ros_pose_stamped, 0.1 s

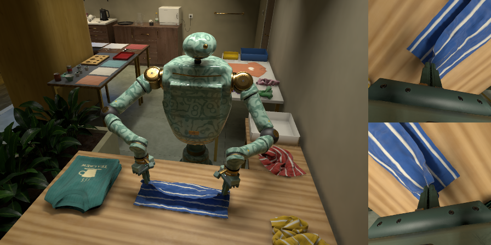R 432 -202 893, 8 14 -99, 87 -50 0, 2. L 452 188 898, 7 -14 -99, -87 -49 1, 2. Base. Camera 1337 131 1801, -85 -13 -51, -15 99 0
right_pose: {position: {x: 0.4317, y: -0.2015, z: 0.8929}, orientation: {x: -0.862, y: -0.501, z: -0.071, w: 0.040}}
right_gripper: {position: 0.0022}
left_pose: {position: {x: 0.4524, y: 0.1877, z: 0.8976}, orientation: {x: 0.860, y: -0.504, z: 0.065, w: 0.041}}
left_gripper: {position: 0.0019}
base: {forward: 0.0000, left: 0.0000, turn_left: 0.000}

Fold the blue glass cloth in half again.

right_pose: {position: {x: 0.4513, y: -0.2011, z: 0.8765}, orientation: {x: -0.886, y: -0.460, z: -0.050, w: 0.023}}
right_gripper: {position: 0.0009}
left_pose: {position: {x: 0.4739, y: 0.1862, z: 0.8792}, orientation: {x: 0.885, y: -0.463, z: 0.042, w: 0.025}}
left_gripper: {position: 0.0000}
base: {forward: -0.0001, left: 0.0001, turn_left: 0.000}
